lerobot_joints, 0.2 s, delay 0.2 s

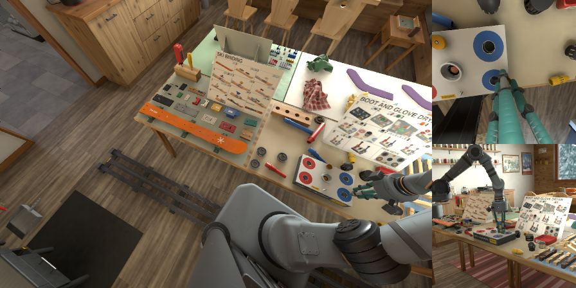R joints 57 -32 41 115 -6 26 -78, 458 -281 88, 2 -1 -100, 72 -69 1, 25. Torso joints 813. Base. Camera -10 205 826, 35 25 -90, 58 -81 0
{"j1.pos": 57.3, "j2.pos": -31.8, "j3.pos": 41.3, "j4.pos": 114.9, "j5.pos": -6.5, "j6.pos": 26.4, "j7.pos": -78.5, "grip.pos": 20, "t1.pos": 813.2, "forward.pos": 0.0, "left.pos": 0.0, "turn_left.pos": 0.0}

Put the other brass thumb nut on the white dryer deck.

{"j1.pos": 57.6, "j2.pos": -42.1, "j3.pos": 34.2, "j4.pos": 129.8, "j5.pos": -3.3, "j6.pos": 18.3, "j7.pos": -93.3, "grip.pos": 8, "t1.pos": 813.2, "forward.pos": 0.0, "left.pos": -0.1, "turn_left.pos": 0.0}
